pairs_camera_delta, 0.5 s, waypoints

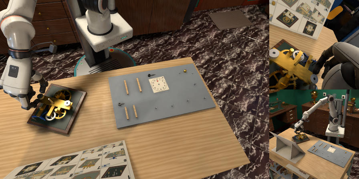R -410 35 641, -4 50 87, -24 84 -49, 15, tips 22 40 154, 27 89 156, 9 64 102, -14 59 91, -31 58 81. Base. Camera 661, 5 -49 -87

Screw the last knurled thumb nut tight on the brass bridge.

position x=-1 y=+0 z=+0 rotation rx=+0.0 ry=-0.1 rz=+0.0 grip=-14 thumb thumb_x=-12 thumb_y=+11 thumb_z=+0 index index_x=+11 index_y=-10 index_z=-1 middle middle_x=+0 middle_y=+0 middle_z=-1 ring ring_x=+0 ring_y=+0 ring_z=+0 little little_x=+1 little_y=+0 little_z=-1 | base forward=+0 left=+0 turn_left=+0.0
